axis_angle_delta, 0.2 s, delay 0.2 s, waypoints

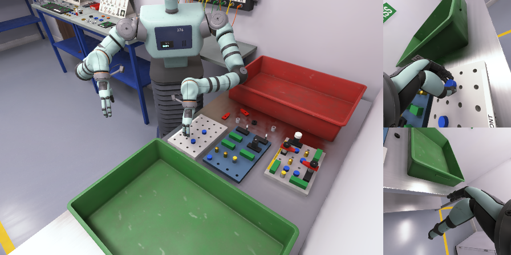R 508 -292 192, 0 1 -100, 100 0 0, 81, tips 13 -10 103, 18 89 104, 3 90 105. L 558 25 57, 1 0 -100, -99 14 -1, 14, tips 12 -25 104, 20 -51 105, 5 -53 105. Base. Camera 1327 1 783, -74 4 -67, 8 100 -3

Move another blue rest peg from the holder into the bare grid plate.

right position: 0.1 0.0 0.0; rotation: -0.91 0.26 0.31 0.4; thumb: 0.0 0.0 0.0
left position: -0.3 -0.2 -0.7; rotation: -0.13 0.89 -0.44 0.4; gripper: 0.1; thumb: 0.1 -1.3 -0.4; index: -0.1 0.7 -0.2; middle: 0.0 0.6 -0.2
base: 0.0 0.1 -0.1
